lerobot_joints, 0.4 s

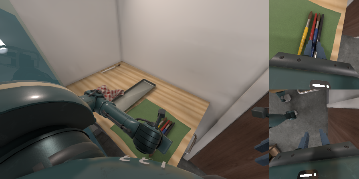R joints 70 46 -67 111 80 -103 -28, 427 -196 936, 0 -1 -100, 100 -2 0, 36. L joints 42 36 -80 141 16 -104 82, 324 92 850, 53 -4 -85, -9 -100 0, 17. Torso joints 376. Base. Head 38 42. Camera 95 52 1310, 59 46 -67, 62 -79 0
{"right_j1.pos": 70.4, "right_j2.pos": 46.4, "right_j3.pos": -67.0, "right_j4.pos": 110.9, "right_j5.pos": 80.1, "right_j6.pos": -102.9, "right_j7.pos": -28.3, "right_grip.pos": 33, "left_j1.pos": 42.2, "left_j2.pos": 35.7, "left_j3.pos": -80.4, "left_j4.pos": 141.1, "left_j5.pos": 16.3, "left_j6.pos": -104.0, "left_j7.pos": 82.3, "left_grip.pos": 15, "t1.pos": 375.6, "forward.pos": 0.0, "left.pos": 0.0, "turn_left.pos": 0.0, "pan.pos": 38.0, "tilt.pos": 41.9}

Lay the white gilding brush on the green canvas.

{"right_j1.pos": 70.5, "right_j2.pos": 46.3, "right_j3.pos": -66.9, "right_j4.pos": 110.9, "right_j5.pos": 80.2, "right_j6.pos": -103.0, "right_j7.pos": -28.2, "right_grip.pos": 33, "left_j1.pos": 47.3, "left_j2.pos": 41.9, "left_j3.pos": -72.9, "left_j4.pos": 143.5, "left_j5.pos": 26.9, "left_j6.pos": -102.2, "left_j7.pos": 79.0, "left_grip.pos": 21, "t1.pos": 374.9, "forward.pos": 0.0, "left.pos": 0.0, "turn_left.pos": 0.0, "pan.pos": 38.0, "tilt.pos": 41.9}
